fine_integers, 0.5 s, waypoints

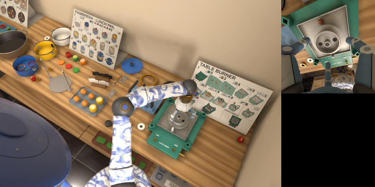R 579 -33 996, 1 1 -100, -77 -64 -2, 105, tips 0 -60 147, 52 30 147, -52 30 147. Base. Camera -85 -157 2079, 50 29 -81, 50 -86 1
57941,-3290,99630,-28300,13261,-96,10465,0,-6034,14654,5245,3001,14669,-5231,2983,14686,0,0,0

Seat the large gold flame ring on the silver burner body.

57948,-3255,99618,-28303,13266,-93,10492,0,-6033,14656,5249,2993,14663,-5289,3044,14678,3833,7926,-180
